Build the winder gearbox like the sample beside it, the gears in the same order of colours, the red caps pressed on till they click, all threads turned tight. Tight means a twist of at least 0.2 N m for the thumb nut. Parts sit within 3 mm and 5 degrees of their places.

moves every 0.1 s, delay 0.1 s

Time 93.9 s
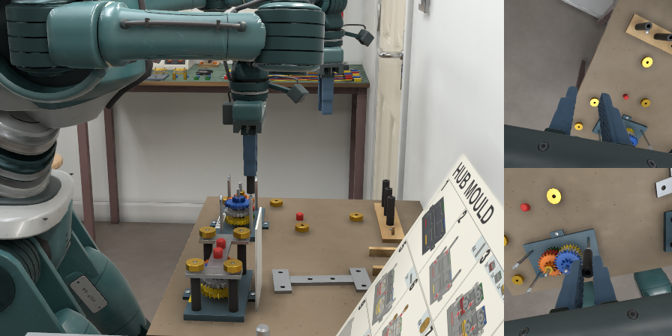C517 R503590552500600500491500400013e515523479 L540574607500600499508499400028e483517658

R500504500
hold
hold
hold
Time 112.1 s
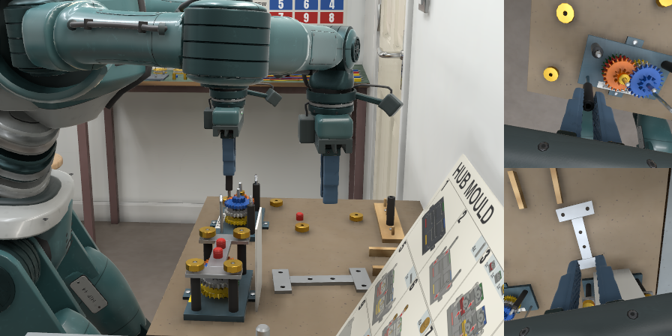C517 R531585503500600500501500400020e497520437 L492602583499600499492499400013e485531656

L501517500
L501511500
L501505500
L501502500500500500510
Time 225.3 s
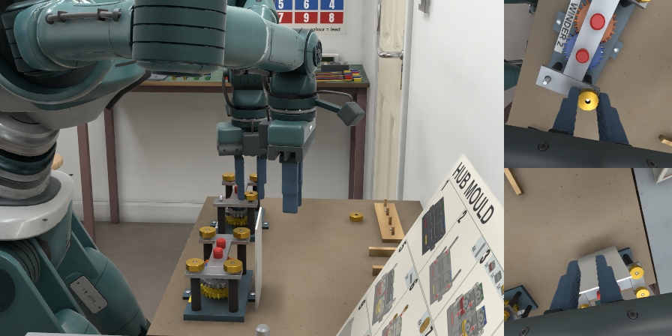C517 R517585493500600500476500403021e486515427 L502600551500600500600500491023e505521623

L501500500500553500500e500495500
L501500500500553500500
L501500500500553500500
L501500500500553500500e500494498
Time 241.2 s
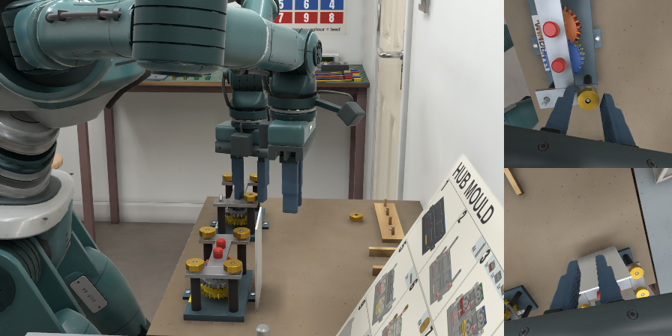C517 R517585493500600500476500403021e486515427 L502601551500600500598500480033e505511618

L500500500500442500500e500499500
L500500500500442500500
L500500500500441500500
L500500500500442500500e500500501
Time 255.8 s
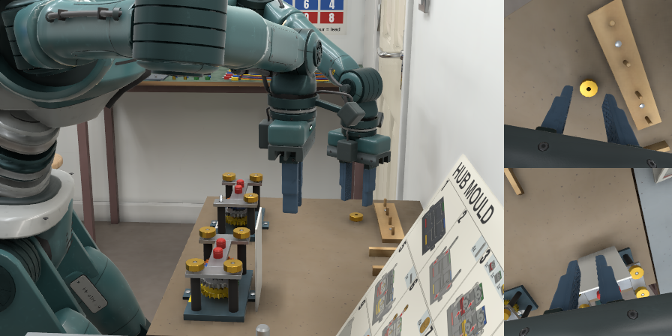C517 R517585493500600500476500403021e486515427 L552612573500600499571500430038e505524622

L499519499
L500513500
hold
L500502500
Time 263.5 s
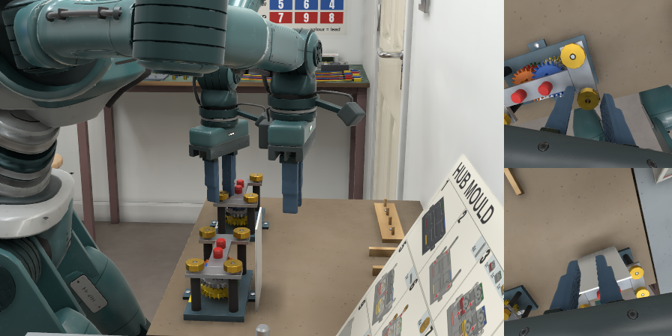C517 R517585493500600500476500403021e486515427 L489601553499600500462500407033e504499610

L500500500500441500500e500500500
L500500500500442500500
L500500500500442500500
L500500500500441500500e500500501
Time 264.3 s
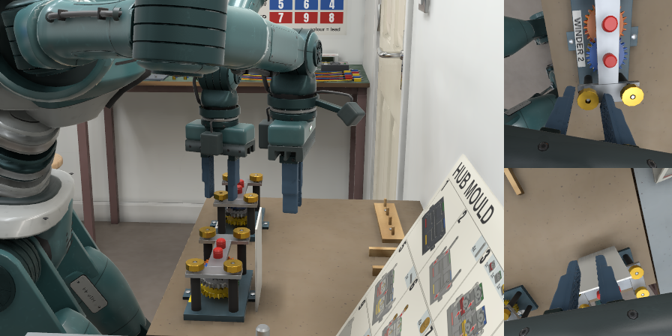C517 R517585493500600500476500403021e486515427 L489600553499600501596501473033e504500611

L500500500500442500500e500500501
L500500500500441500500
L500500500500441500500
L500500500500442500500e500500500
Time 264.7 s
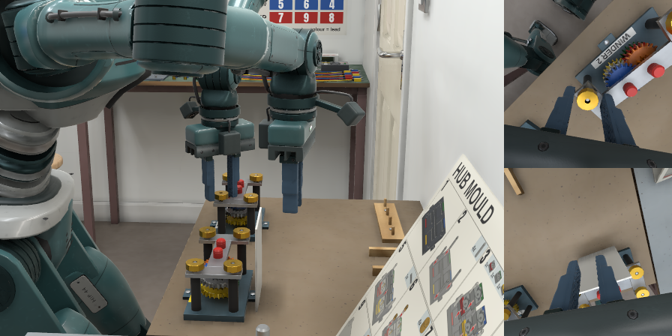C517 R517585493500600500476500403021e486515427 L489600553499600501574500567033e504501612

L500500500500442500500
L500500500500442499500
L500500500500442500500e500502501
L500500500500441500500
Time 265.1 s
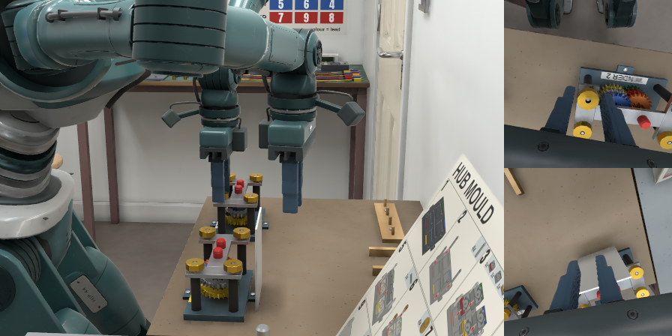C517 R517585493500600500476500403021e486515427 L489600553499600500506500600033e504501612

L500500500500441500500
L500500500500446500467e500501500
L500500500500467500500
L500500500500489500500
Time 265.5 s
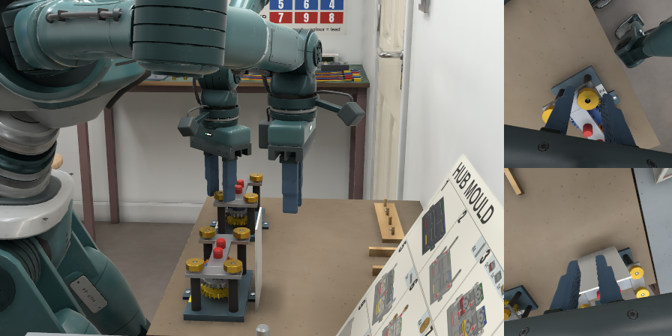C517 R517585493500600500476500403021e486515427 L489600553499600500427499569031e504502613

hold
hold
hold
L500500500500525500500
L500500500500549500500
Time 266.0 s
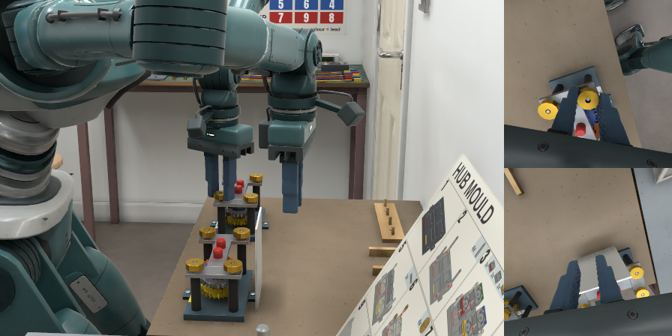C517 R517585493500600500476500403021e486515427 L489600553499600500424499565025e504502613

L500500500500556500500
L500500500500557500500e500496498
L500500500500558500500
L500500500500558500500
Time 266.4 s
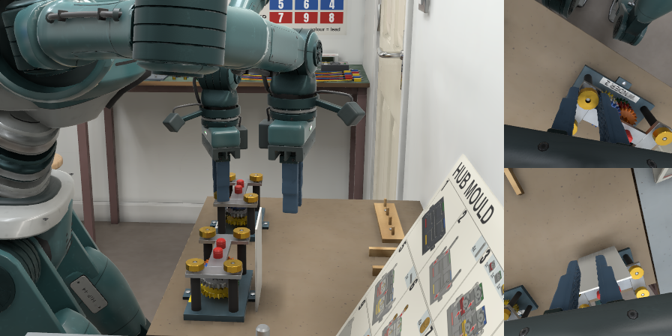C517 R517585493500600500476500403021e486515427 L489600553499600500500500600025e504501612

L500500500500557500500
L500500500500557500500e499497497
L500500500500558500500
L500500500500558500500
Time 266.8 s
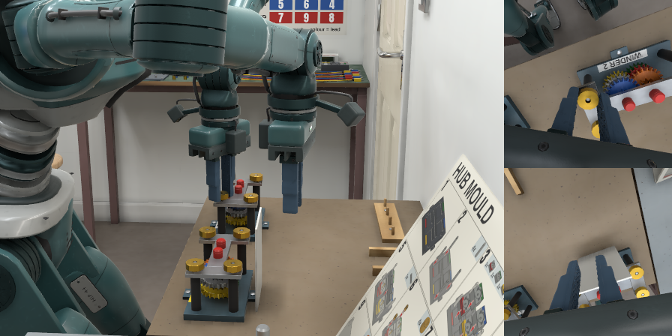C517 R517585493500600500476500403021e486515427 L489601553499600500570500572025e504501611

L500500500500557500500
L500500500500557500500e499496497
L500500500500558500500
L500500500500558500500
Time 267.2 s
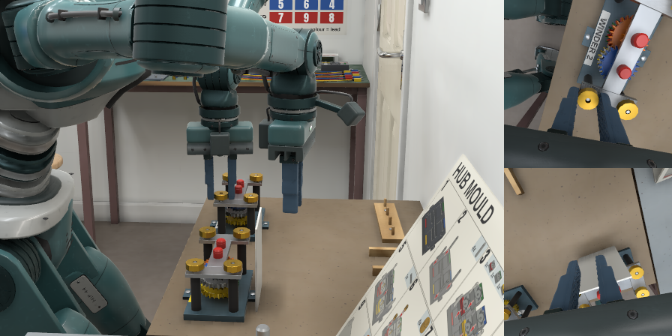C517 R517585493500600500476500403021e486515427 L489601553499600500598501481025e504500611

L500500500500557500500
L500500500500557500500e500498498
L500500500500557500500
L500500500500558500500
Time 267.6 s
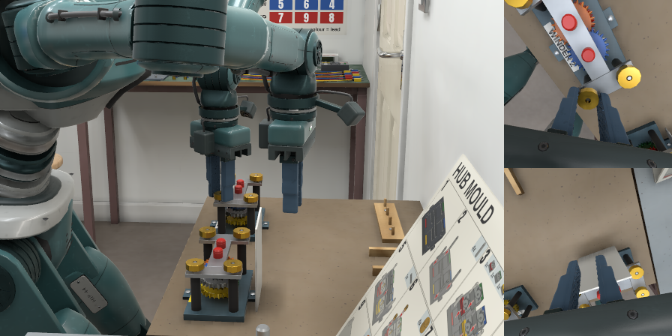C517 R517585493500600500476500403021e486515427 L489601553499600500548501412025e504499610

L500500500500558500500
L500500500500558500500e499498498
L500500500500557500500
L500500500500557500500
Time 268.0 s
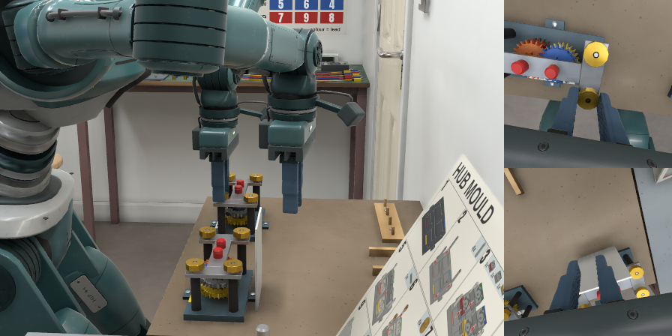C517 R517585493500600500476500403021e486515427 L489601553499600500463500407025e504499610

L500500500500558500500
L500500500500557500500e499497496
L500500500500557500500
L500500500500555500500
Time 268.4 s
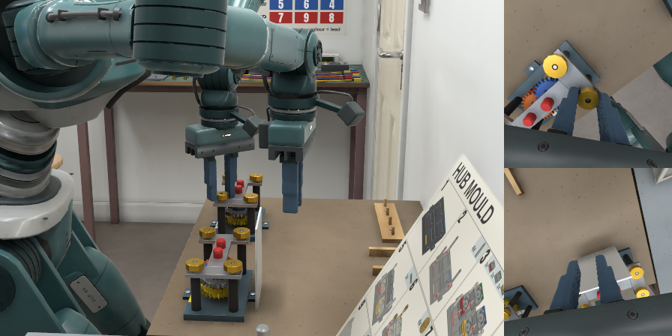C517 R517585493500600500476500403021e486515427 L489601553499600500405499469025e504498610

L500500500500539500500
L500500500500521500510
L500500500500509500508
hold
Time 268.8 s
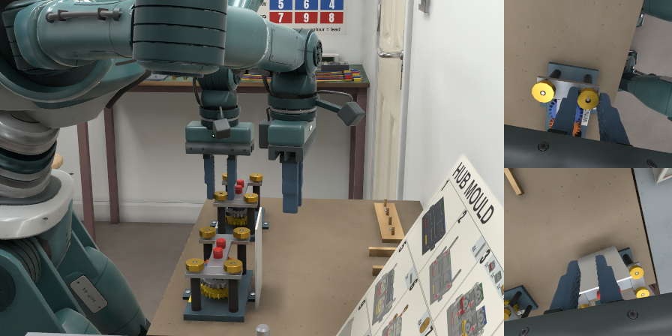C517 R517585493500600500476500403021e486515427 L489601553499600500402499519032e504499610

hold
L500500500500495500500
L500500500500475500500
L500500500500454500500e500499498
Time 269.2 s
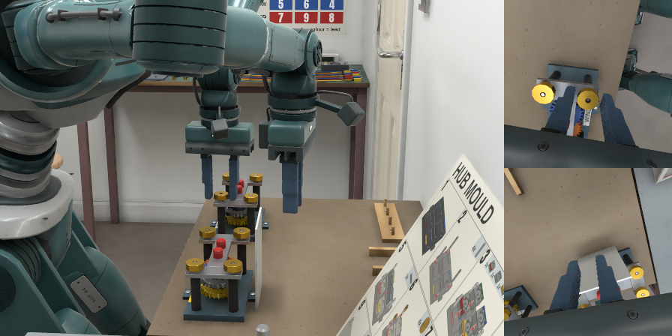C517 R517585493500600500476500403021e486515427 L489601553499600500401499517033e504499610

L500500500500444500500
L500500500500442500500
L500500500500442500500e500500500
L500500500500442500500
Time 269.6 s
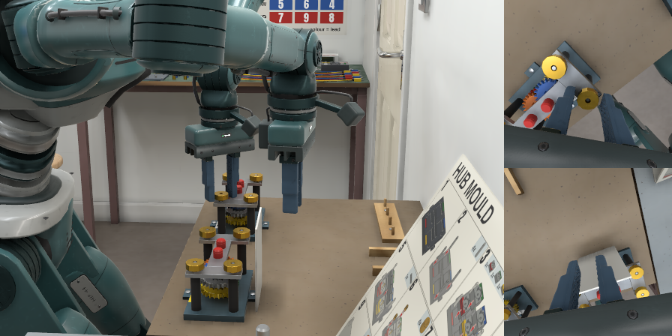C517 R517585493500600500476500403021e486515427 L489601553499600500425500433033e504499610

L500500500500442500500
L500500500500442500500e500500500
L500500500500442500500
L500500500500442500500
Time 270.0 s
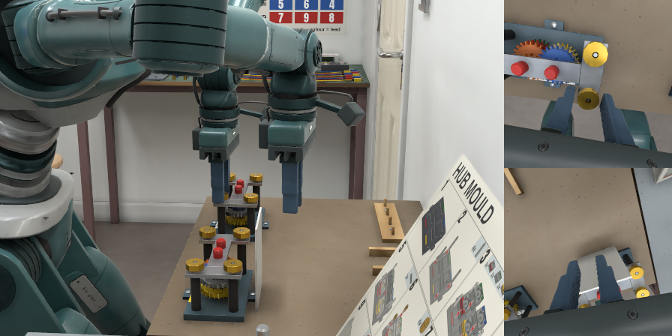C517 R517585493500600500476500403021e486515427 L489601553499600500505501400033e504499610

L500500500500442500500e500500501
L500500500500442500500
L500500500500442500500
L500500500500442500500e500500501
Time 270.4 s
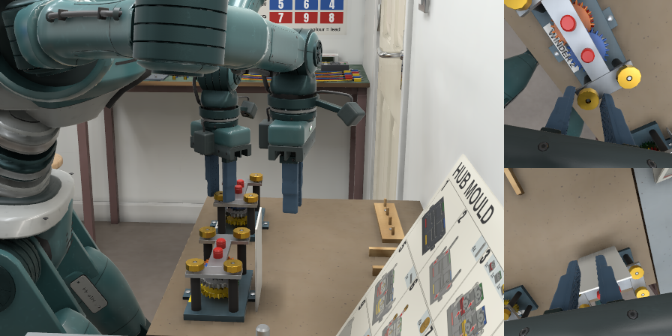C517 R517585493500600500476500403021e486515427 L489601553499600501580501441033e504500611

L500500500500442500500
L500500499500442499500
L500500500500441499500e500500499
L500500500500442500500
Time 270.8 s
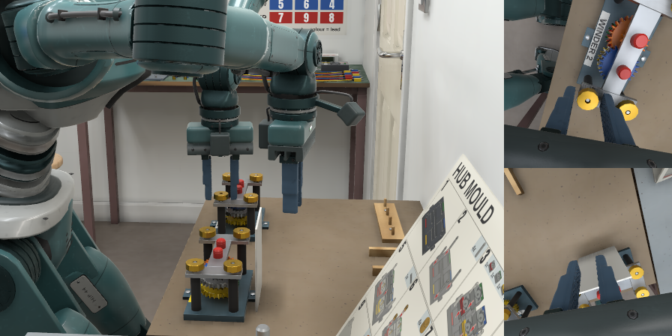C517 R517585493500600500476500403021e486515427 L489601553499600501599501514033e504501611

L500500500500442500500
L500500500500442500500e500502501
L500500500500442500500
L500500500500442500500
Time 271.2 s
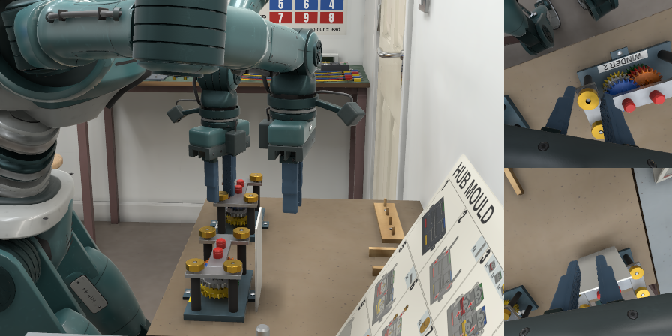C517 R517585493500600500476500403021e486515427 L489601553499600501542500591033e504501612

L500500500500442500500e501501502
L500500500500442500500
L500500500500442500500e500501500
L500500500500446500467
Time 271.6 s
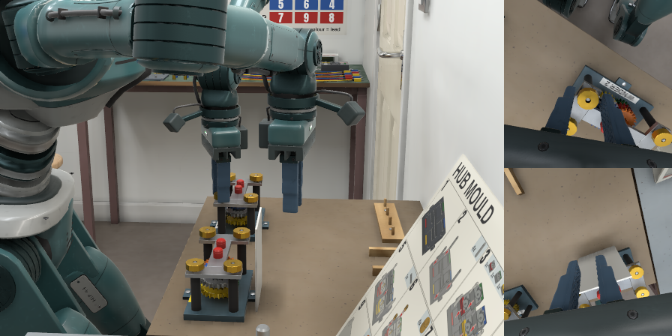C517 R517585493500600500476500403021e486515427 L489601553499600500456499590033e505502613

L500500500500466500500
L500500500500489500500
hold
hold
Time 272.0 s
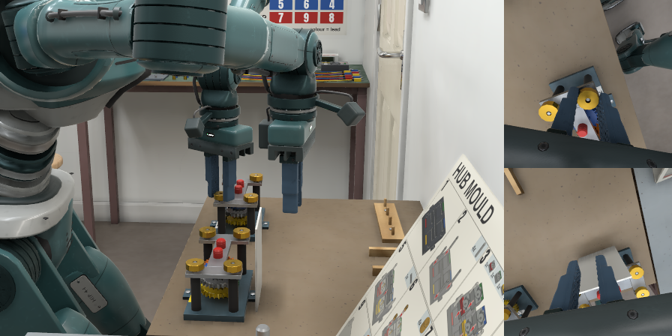C517 R517585493500600500476500403021e486515427 L489601553499600500424499564025e505503613

hold
L500500500500524500500
L500500500500549500500e499497497
L500500500500557500500
L500500500500557500500
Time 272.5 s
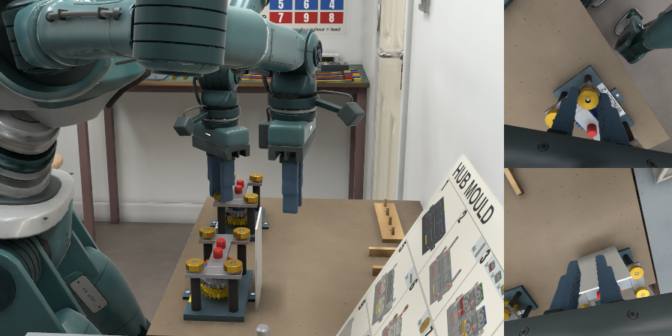C517 R517585493500600500476500403021e486515427 L489601553499600500451499587025e504502612

L500500500500558500500e500497497
L500500500500558500500
L500500500500558500500
L500500500500557500500
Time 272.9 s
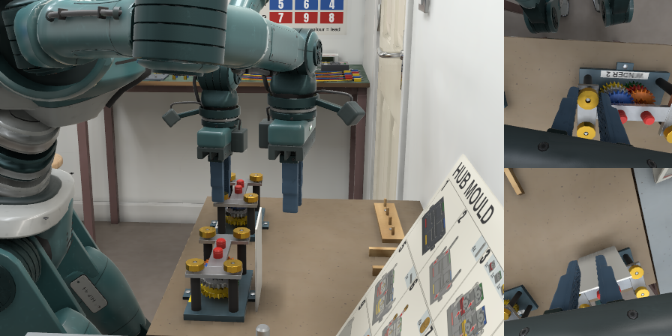C517 R517585493500600500476500403021e486515427 L489601553499600500537500593025e504501612

L500500500500557500500e499496497
L500500500500557500500
L500500500500557500500
L500500500500557500500
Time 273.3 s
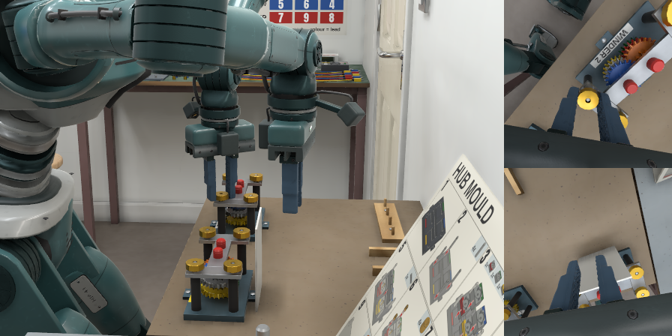C517 R517585493500600500476500403021e486515427 L489601553499600500595501531025e504500611

L500500500500558500500e499496497
L500500500500558500500
L500500500500557500500
L500500500500557500500
